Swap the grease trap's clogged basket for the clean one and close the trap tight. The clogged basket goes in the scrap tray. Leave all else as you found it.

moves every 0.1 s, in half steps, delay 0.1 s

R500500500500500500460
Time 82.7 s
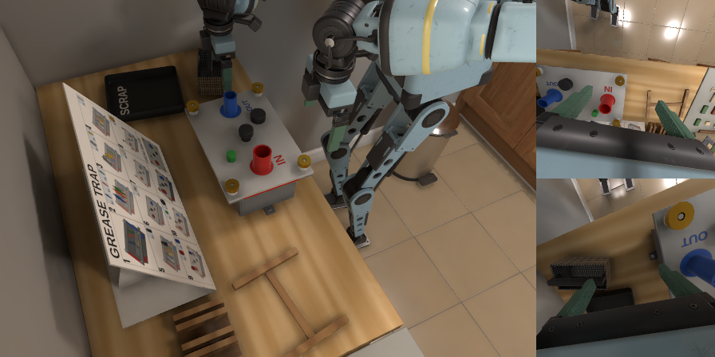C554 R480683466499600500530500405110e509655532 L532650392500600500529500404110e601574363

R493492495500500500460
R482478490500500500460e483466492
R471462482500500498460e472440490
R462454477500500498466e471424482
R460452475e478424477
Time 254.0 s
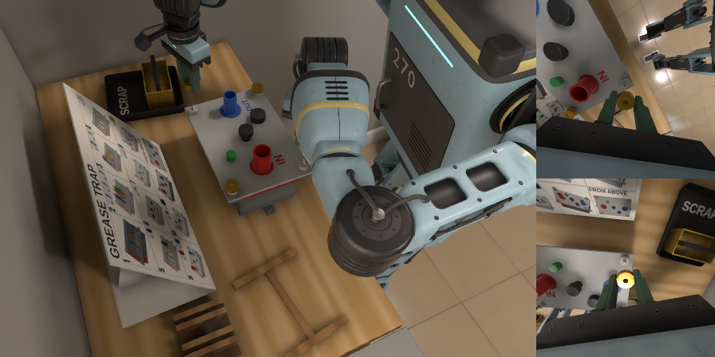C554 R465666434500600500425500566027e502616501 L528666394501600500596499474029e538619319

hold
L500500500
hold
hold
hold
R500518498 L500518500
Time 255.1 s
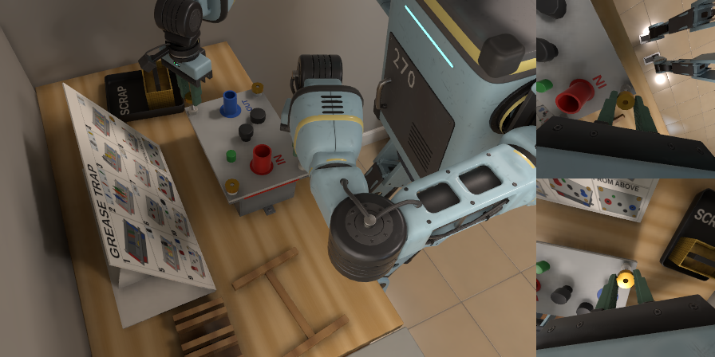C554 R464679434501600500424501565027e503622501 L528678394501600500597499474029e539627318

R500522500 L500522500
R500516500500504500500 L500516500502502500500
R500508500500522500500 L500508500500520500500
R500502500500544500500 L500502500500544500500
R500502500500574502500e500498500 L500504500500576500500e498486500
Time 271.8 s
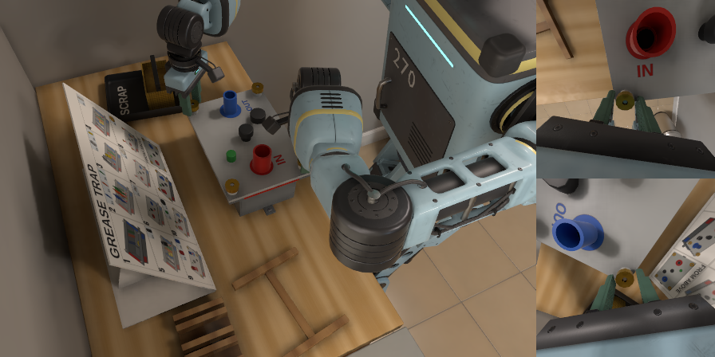C554 R464683434500600500485500401037e504631500 L528683394499600500471500596037e537617319

R500500498500380500500 L500500500500380500500
R500498500498380500500 L500500500500380500500e500506500
R502500500498380500500 L500500500500380500500
R500502500500380500500 L500500500500380500500
R500500500500380500500e498488498 L500500500500380500500
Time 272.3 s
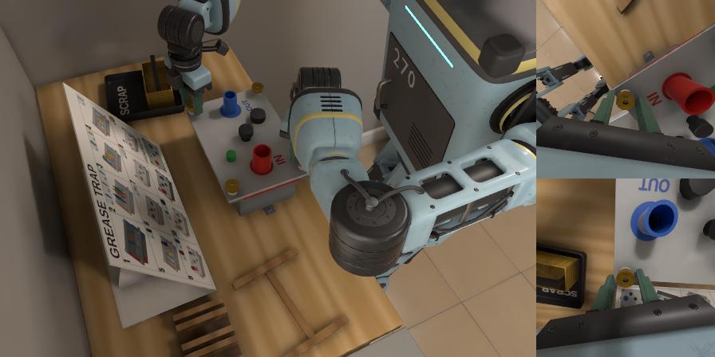C554 R464683433500600500582500442037e504629500 L528683394499600500401499516037e538620319

R500500500500380500500 L500500500500380500500
R500498500500380500500 L500500500500380500500e502508500
R500502500500380500500 L500502500500380498500
R500500500498380500500 L500500500500380500500
R500502500500380500500e498490502 L500500500500380500500e502512498
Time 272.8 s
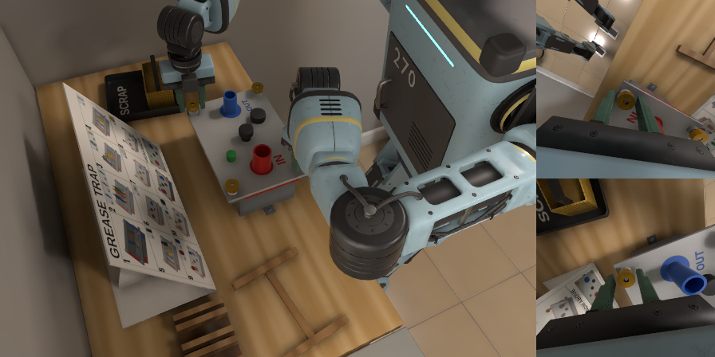C554 R464683433500600500588500548037e503627501 L528683394500600500442500419037e538623319

R500500500500380500500 L500500500500380500500
R500498500500380500500 L500500500500380500500
R500500500498380500500 L500500500500380500500e502512500
R500500500498380500500 L500500500500380500500
R500500500500380500500e498490500 L500500502500380500500
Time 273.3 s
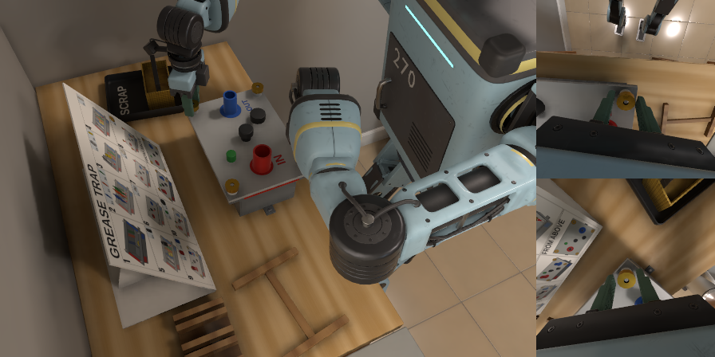C554 R464683433500600500496500600037e503625501 L528683394500600500547500412037e539627318

R500500500500384500500 L500500502500384500500
R500500500498398500500 L500500500500398500500
R500500500500438500500 L500500500500436500500
R500500500500476500500
hold
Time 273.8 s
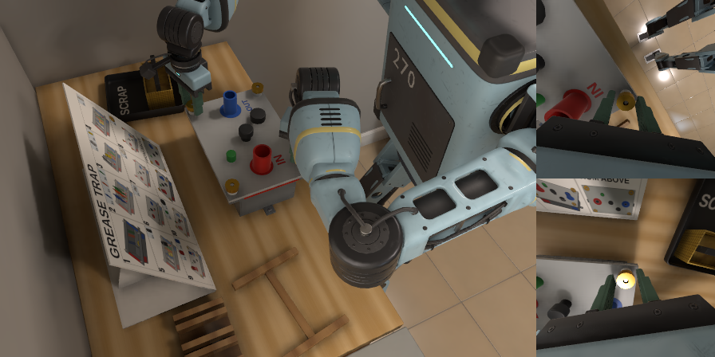C554 R464683433500600500431500572037e503624500 L528683394501600500594500465037e539631318

hold
R500502500500524500486 L500500500500522500486e500488498
R500502500500550500500 L500500500500550500500
R500500500500580500500 L500500500500580500500
R500500500500606500500e500500500 L500500500500606500500
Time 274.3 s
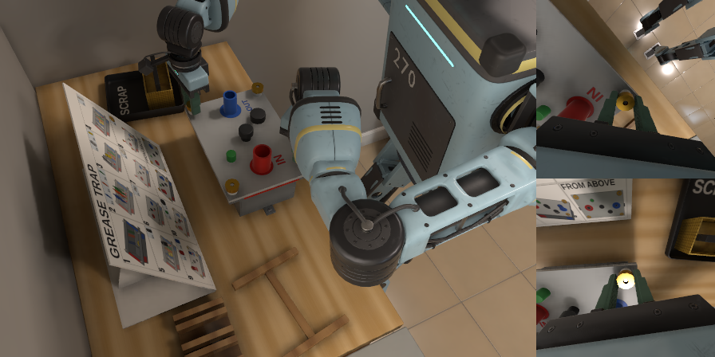C554 R464683434500600500460500591027e503625501 L528683394501600500576499435027e539629318

R500500500502616500500 L498500500500618500500
R500500498502620500495 L498500500500620500500
R500500498500620500500 L498500500502620500500
R500500498500620500500e500502500 L498500500502620500500e496480501
R500500498500620500500 L498500502502620500500
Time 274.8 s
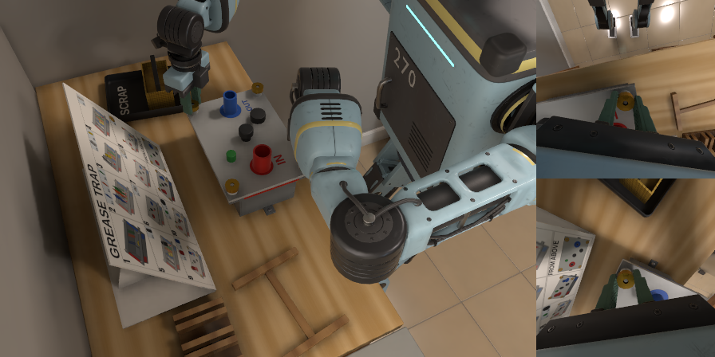C554 R464683434500600500563500578027e503626501 L528683394500600499477500403027e538624318

R499500496502620500500 L498500502502620500500
R499500496502620500500 L498500502502620500500
R499500496500620500500e500504498 L498500502502622500500
R499500496500620500500 L499500504502622500500
R497500496500620500500 L499500504502620500500e496484503
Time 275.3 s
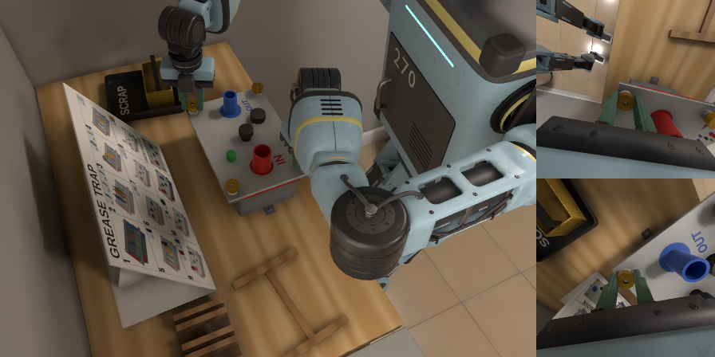C554 R465683434500600501598500478027e503627501 L528683394500600499403499477027e538621318

R497500496500620500500 L501500504502620500500
R497500496500620500500 L501500504500620498500
R495500497500620500500e502504498 L501500504500620498500
R495500497500622502500 L501500504502622498500
R495500497500620502500 L503500504502620498500
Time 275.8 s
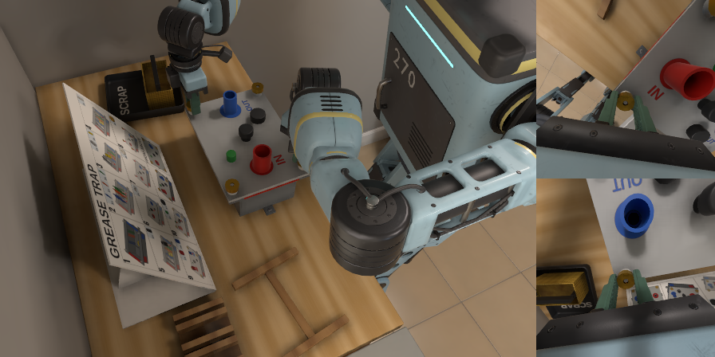C554 R465683434501600500523500403027e504630500 L528683394499600500436500577027e538618319

R496500499500620502500 L503500504500622498500e498486502
R496500499500620502500 L502500502500620498500
R496500499502622502500e500506498 L502500502500620498500
R496500501502622502500 L502500502500622498500
R496500501502620502500 L502500502500620500500
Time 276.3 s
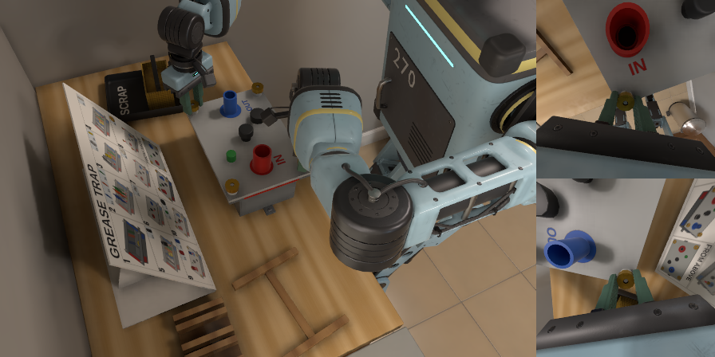C554 R465683433500600500423500436027e504632500 L528683394499600500542500591027e537616319

R496500501502614500500 L502500500500614500500e500488502
R496500501502604500500 L502500500500604498500
R498500500502566500500 L502500500500566500500
hold
hold
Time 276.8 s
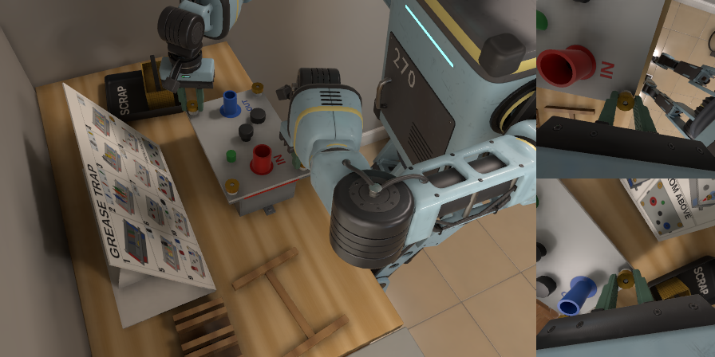C554 R465683433500600500400500503027e505635499 L528683394500600500591500541027e537614319

hold
R498500502500478500510 L502500500500478500510
R498500502500450500500e498488502 L502500500500450500500
R498500502500418500500 L502500500500418500500
R500500500500394500500 L500500498500394500500e500504498
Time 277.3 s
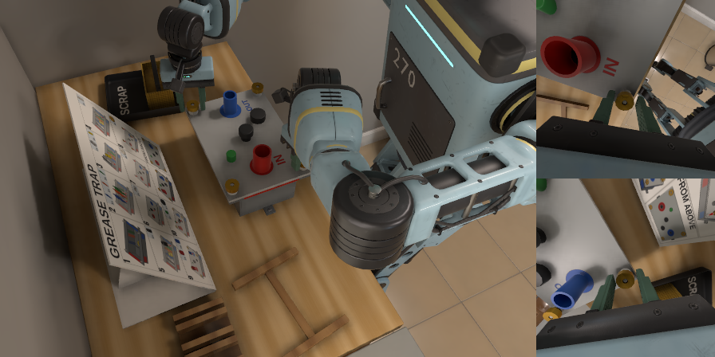C554 R464683433500600500405500469037e504633500 L528683394500600500572500569037e537615319

R500500500500382500500 L498502498500382500500
R500500500500380500500 L498500500500380500500
R500498500500380500500e498484500 L500498500500380500500
R500500500500380500500 L500500500500380500500
R500500500498380500500 L500500500500380500500e500504500
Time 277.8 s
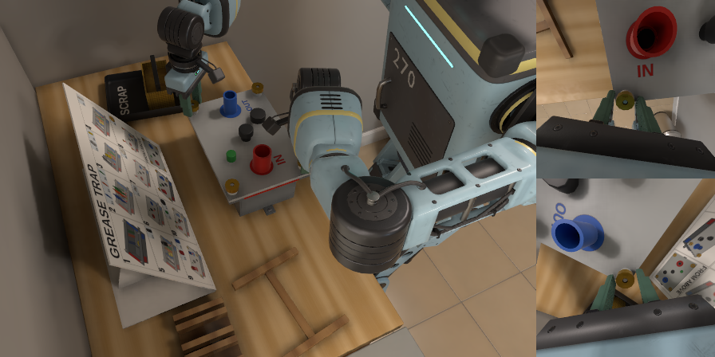C554 R464683433500600500485500401037e504630500 L528683394499600500471500596037e538617319

R500502500500380500500 L500502500500380500500
R500498500500382500500 L500500500500382500500
R500498498500380500500e498486500 L500500500500380500500
R500500500500380500500 L500500500500378500500
R500500500500380500500 L500500500500380500500e500506502
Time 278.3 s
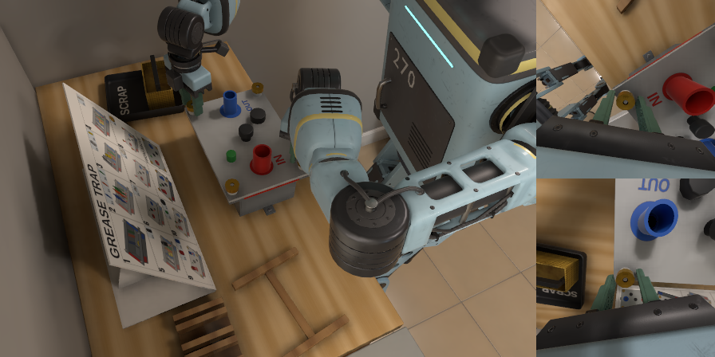C554 R464683433500600500582500442037e503628500 L528683394499600500401500516037e538620319

R500500500500380500500 L500500500500380500500
R500500500500380500500 L500500500500380500500
R500502500500380500500e500490502 L500500500500380500500
R500500500498380500500 L500500500500380500500
R500498500498380500500 L500500502500380500500e502510500
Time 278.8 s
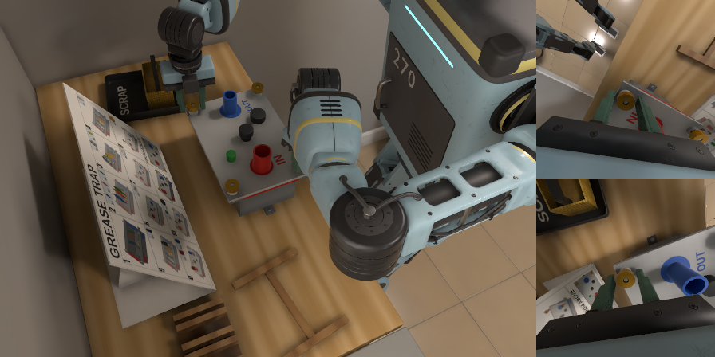C554 R464683433500600500588500548037e503626501 L528683394500600500442499419037e538623319

R500502500500380500500 L500500502500380500500
R498500500500380500500 L500498500500380500500
R500500500500380500500e498490500 L500500500502380500500e504514497
R500500500500380500500 L500502500500380500500
R500498500500380500500 L500500500500380500500
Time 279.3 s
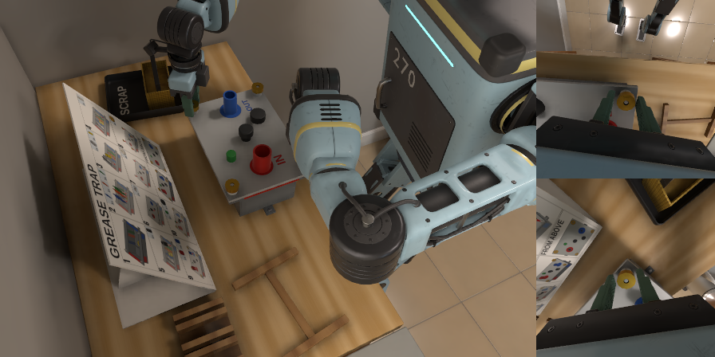C554 R464683433500600500496500600037e503624501 L528683394500600500548500412037e539627318

R500500500498384500500 L500500500500386500500
R500500498498396500500e498492502 L500500500500396500500e502512500
R500500500500438500500 L500500500500436500500
R500498500500476500500
R500500500500496500500
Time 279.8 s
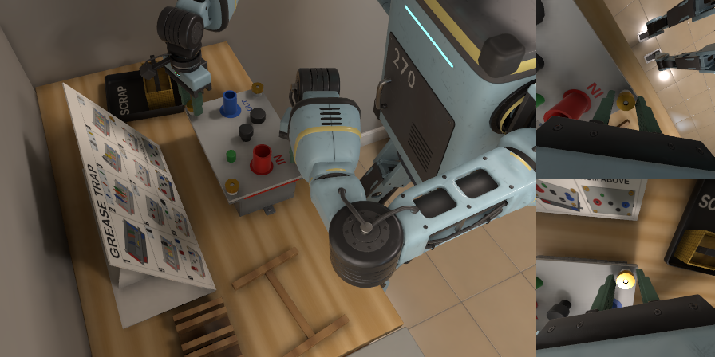C554 R464683433500600500431500572037e503623501 L528683394500600500594500465037e539630318

L500500500500500500500
hold
R500500500500504500486 L500500500500504500486
R500500500500522500500 L500500500500522500500
R500500500500544500500 L500500500500544500500
R500500500500576500500 L500500500500576500500
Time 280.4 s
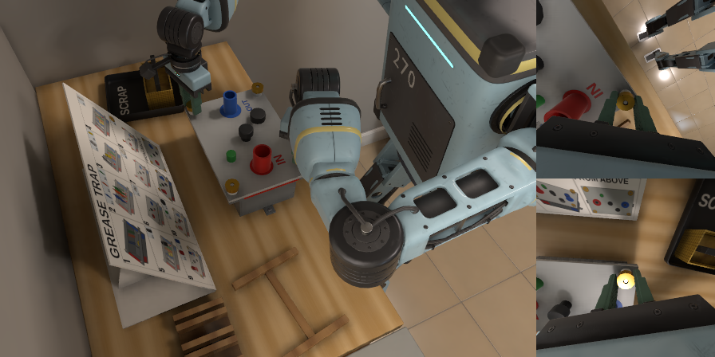C554 R464683433500600500439500580027e503624501 L528683394500600500589500455027e539630318

R500500500500600500500 L500500500500600500500
R502500500500610500500e500502500 L500500500500610500495e496480501
R502500500500614500500 L500500500500614500500
R502500498500616500500 L498500502500616500500
R502500498502614500500 L498500502500616500500
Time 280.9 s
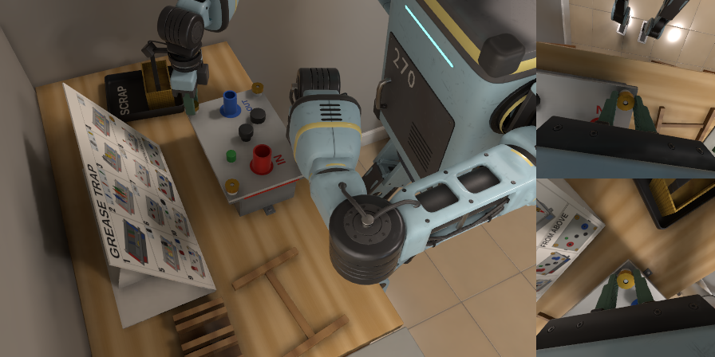C554 R464683434500600500530500596027e503625501 L528683394500600500515500401027e538626318

R502500498502614500500e499502496 L498500502500614500500e498482500
R501500496500614498500 L498500502500614500500
R501500496500614498500 L498500502500614500500
R499500496500614500500 L498500502500616500500
R499500496500614500500e499504496 L500500502500616500500
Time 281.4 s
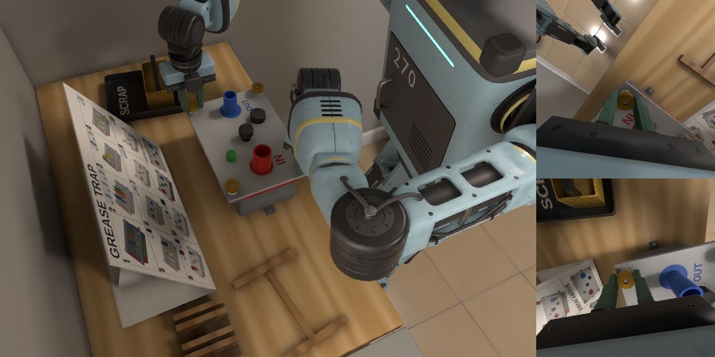C554 R465683434500600500598500521027e504627501 L528683394500600499421500438027e538622318

R499500494500614500500 L500500502500614500500
R497500494500614500500 L500500502500614500500
R497500494500616500500e499506496 L500500502500614500500e497484505
R495500497498616500500 L500500502500616500500
R495500497498614500500 L500500502500614500500
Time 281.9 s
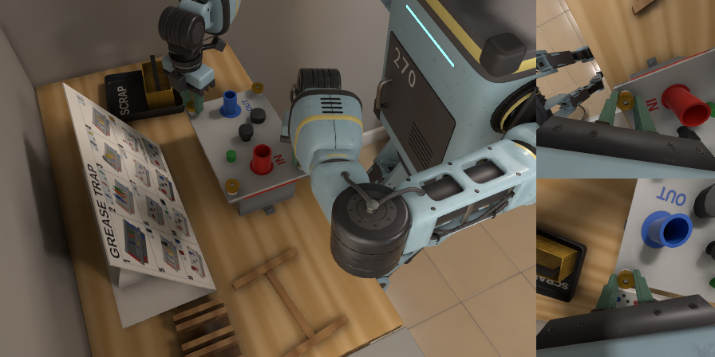C554 R465683434500600501566500425027e504629500 L528683394499600500408500538027e538619318

R495500497500616502500 L500500502500616500500
R496500499500616502504e500504498 L500500502500614500500
R500502500500606500500 L500500502500602500500
R502502498500584500500 L500500502500584500500
R502502498500548500500 L500500500500554500500
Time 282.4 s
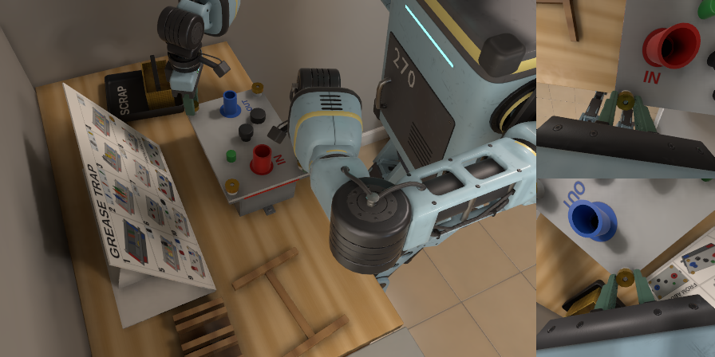C554 R464683434500600500474500404028e504631500 L528683394500600500479500598029e537617319

R500500498500518500500
L498500500500506500492
hold
hold
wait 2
L498500502500546500500e498490502
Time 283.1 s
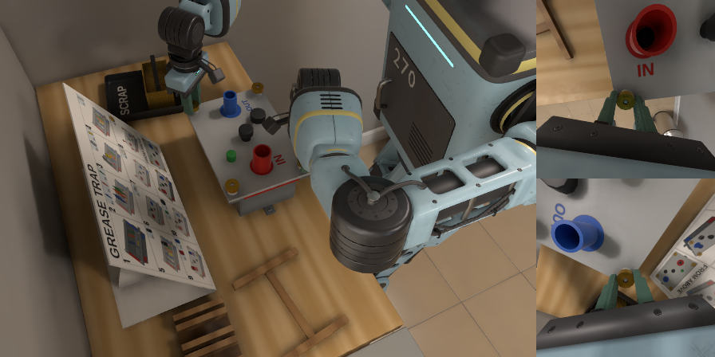C554 R465683434500600501462501407027e504631500 L528683394500600500494500600029e537617319

L498500502500590500500
L500500502502610500500
R500500498498504500500 L500500502502612500504
L500500502500604500504
L500500502500588500500e498490502
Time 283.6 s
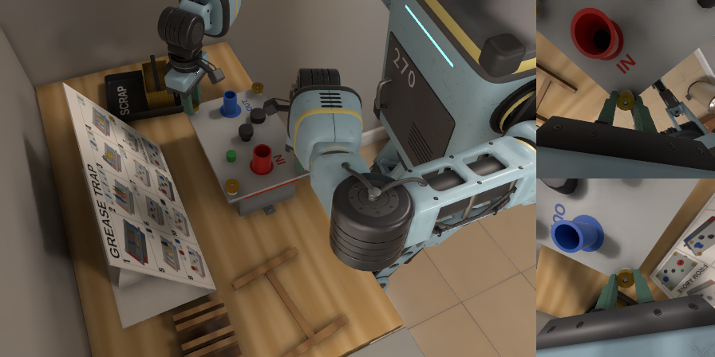C554 R465683434500600500462500408027e504631500 L528683394500600500568500573029e537615319

L502500500500552500500
L502500500500520500500
L502500500500504500504
hold
hold
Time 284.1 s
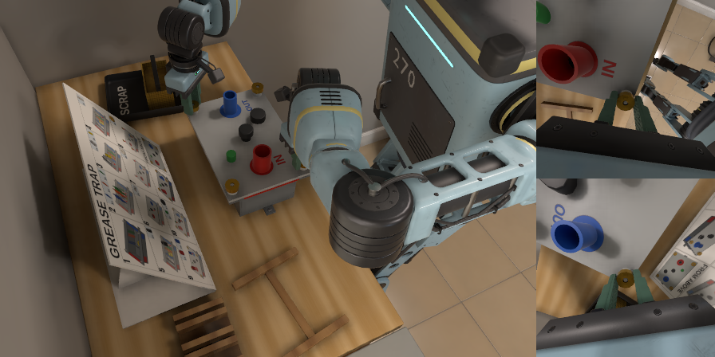C554 R465683434500600500461500408027e504631500 L528683394499600500588501548028e537614319

hold
hold
R498500498500502500533 L502500500502500498532
hold
L498500498500498500500
L498500500
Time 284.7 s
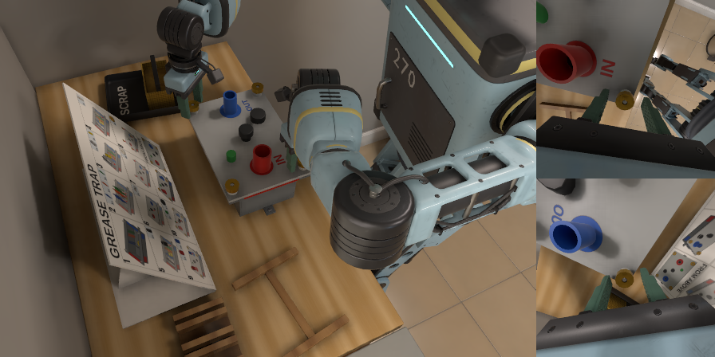C554 R464683433500600500461500408060e504631500 L528683394500600501588499548060e537614319

hold
hold
R502492500 L500492500
R502474500 L500474500
R508454513 L499456490500496500500
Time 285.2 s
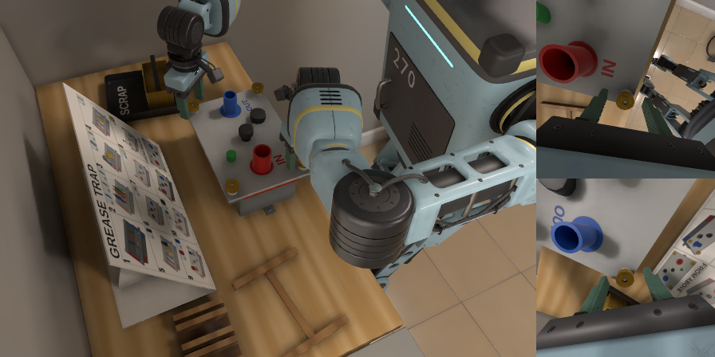C554 R464681433500600500461500408060e504630500 L528681394500600500588500548060e537613319

R523440535 L498440474500490500500
R538432557e521466564 L496432458500484500500
R551428575 L494426444500480500500
R556430581 L493430440500478500500
R553440575 L494440444498476500500
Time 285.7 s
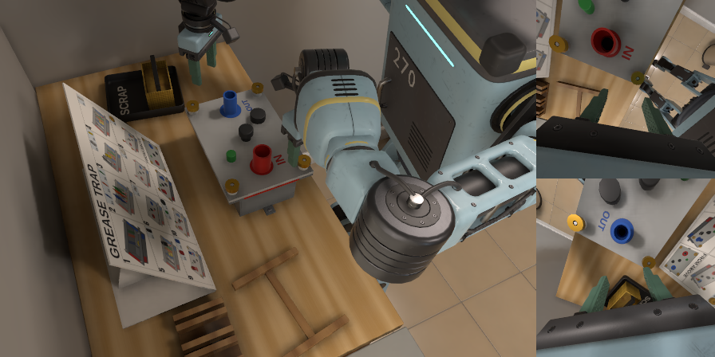C554 R475663449499600500461500408060e510622517 L527663383500600501580500560060e544603308

R544450564 L495450454498474498500e529466465
R536458555 L494458460500476498500
R528470542 L496468470500478500500
R520478529 L497478478500482500500
R513486518 L498488486498488500500
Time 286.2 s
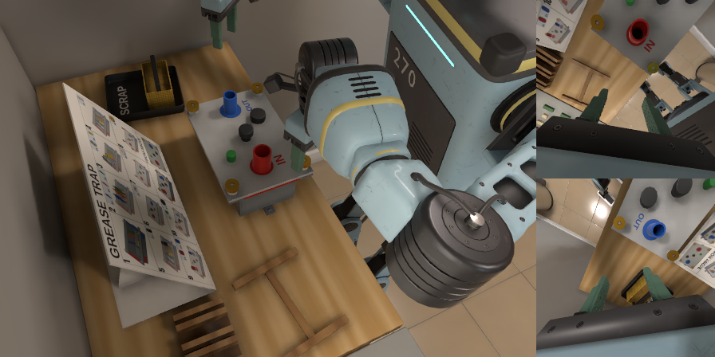C554 R484653462500600500461500408060e518618529 L526652373500600501565499576060e551597300

L499494494498494500500
L500500498500498500500
L500500500
hold
hold
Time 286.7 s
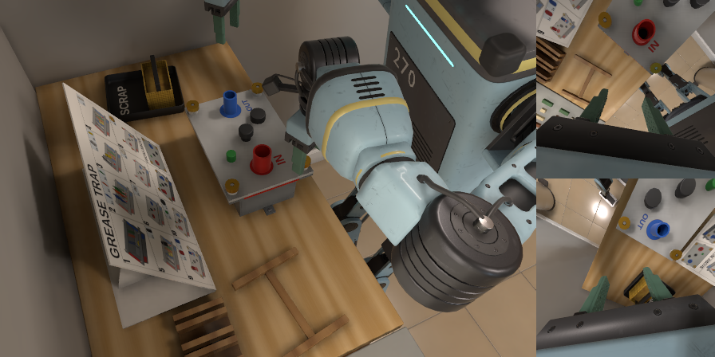C554 R485652463500600500461500408060e519618530 L526652372500600500563500578060e552597300

hold
hold
hold
hold
hold
